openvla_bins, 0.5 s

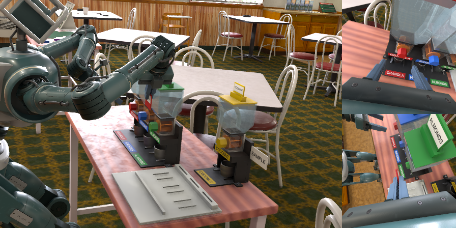R -75 -64 1422, -24 65 72, 94 -2 33, 3. L -224 -63 1726, 66 55 50, 39 31 -86, 69. Base. Camera 667, 8 -95 -31

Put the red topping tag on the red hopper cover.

100 55 164 128 126 126 0 121 82 211 125 125 136 161 128 128 128
